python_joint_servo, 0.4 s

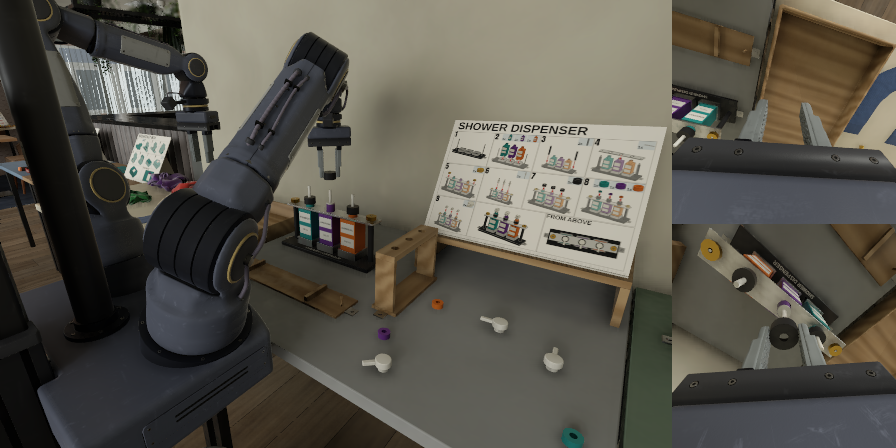R joints -21 57 17 50 -31 87 -8, 574 20 236, 0 0 -100, -70 71 0, 32. L joints 20 1 19 104 -21 75 15, 372 298 280, 0 0 -100, -19 98 0, 38. Torso joints 515. Base. Camera -163 -608 444, 72 60 -35, 63 -77 -2
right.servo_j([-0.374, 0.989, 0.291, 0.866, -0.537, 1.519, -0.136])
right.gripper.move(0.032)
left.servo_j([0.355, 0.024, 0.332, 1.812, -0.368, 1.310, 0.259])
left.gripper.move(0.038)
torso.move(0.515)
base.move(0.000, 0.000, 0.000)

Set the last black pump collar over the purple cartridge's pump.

right.servo_j([-0.351, 1.013, 0.280, 0.936, -0.543, 1.427, -0.120])
right.gripper.move(0.022)
left.servo_j([0.355, 0.025, 0.332, 1.811, -0.368, 1.310, 0.259])
